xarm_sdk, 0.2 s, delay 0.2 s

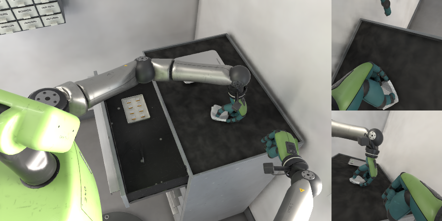R 690 29 259, -6 56 -83, 46 75 47, 0, tips 21 44 80, 18 48 124, 6 43 74, -10 40 66, -22 38 60. L 630 198 189, -44 24 -86, -76 41 50, 23, tips 15 -21 124, 15 -73 125, 7 -43 75, -10 -40 66, -21 -39 59. Camera 230 -289 1049, 18 56 -81, 95 -30 0
right.set_servo_cartesian([689.9, 28.7, 258.6, 150.3, -17.4, 158.0])
right.set_gripper_position(0)
right.move_thumb(21.5, 43.9, 80.3)
right.move_index(17.6, 47.6, 124.5)
right.move_middle(6.4, 43.4, 74.3)
right.move_ring(-10.0, 40.2, 65.9)
right.move_little(-22.2, 38.3, 60.0)
left.set_servo_cartesian([630.4, 198.5, 189.1, 149.8, 0.1, -118.6])
left.set_gripper_position(200)
left.move_thumb(15.3, -20.6, 124.4)
left.move_index(15.0, -73.1, 125.2)
left.move_middle(6.5, -43.2, 74.6)
left.move_ring(-9.8, -40.2, 65.7)
left.move_little(-21.5, -38.9, 59.3)

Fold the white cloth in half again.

right.set_servo_cartesian([689.8, 28.7, 258.6, 150.3, -17.4, 158.0])
right.move_thumb(21.8, 44.5, 80.9)
right.move_index(17.5, 48.2, 124.9)
right.move_middle(6.4, 43.3, 74.3)
right.move_little(-22.2, 38.3, 59.9)
left.set_servo_cartesian([615.2, 210.9, 196.0, 151.6, 0.0, -118.6])
left.move_thumb(15.2, -20.8, 124.4)
left.move_index(15.1, -73.2, 125.0)
left.move_middle(6.5, -43.3, 74.8)
left.move_ring(-9.9, -40.2, 65.9)
left.move_little(-21.3, -38.9, 59.3)
